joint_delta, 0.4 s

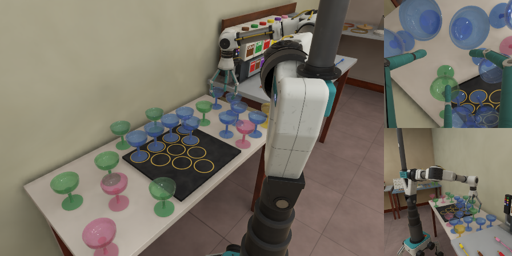R joints 75 115 -88 112 92 -74 -93, 243 -684 163, 0 1 -100, 0 100 1, 99, tips 0 -56 199, 48 28 200, -48 28 200. Torso joints 345. Base. Camera 137 582 771, 18 -82 -55, -98 -22 0

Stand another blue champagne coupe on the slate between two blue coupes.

R502501475353533514347501t500500500i501500500m500500500 B500500500
